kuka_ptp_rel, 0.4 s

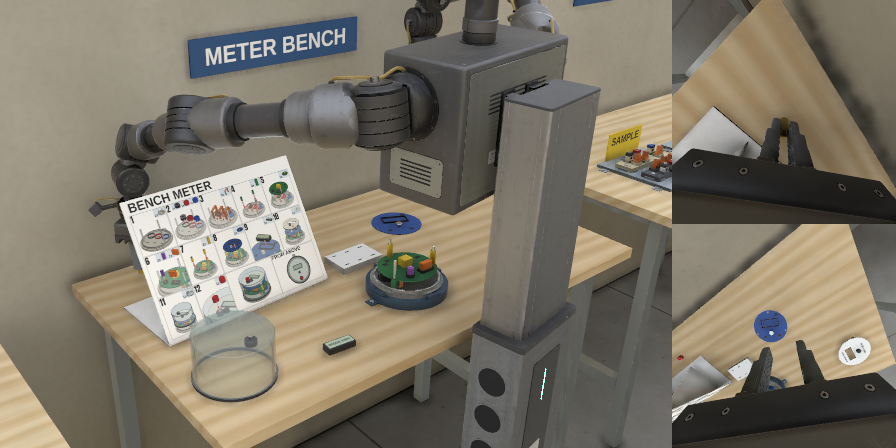R joints 128 49 -123 126 -74 18 11, 429 -340 316, 0 0 -100, -49 -87 0, 34. L joints 81 23 -120 38 -61 20 -38, 645 394 52, 0 0 -100, 50 -87 0, 12. Torso joints 855. Base. Camera -718 1221 893, 61 -66 -43, -73 -68 1

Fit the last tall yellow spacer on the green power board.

R: PTP_REL {A1 -0.05, A2 -0.06, A3 -0.01, A4 -0.13, A5 0.01, A6 0.02, A7 -0.08}
L: PTP_REL {A1 9.28, A2 7.80, A3 6.37, A4 22.47, A5 -7.96, A6 -8.00, A7 5.36}
L: GRIP(0.0)
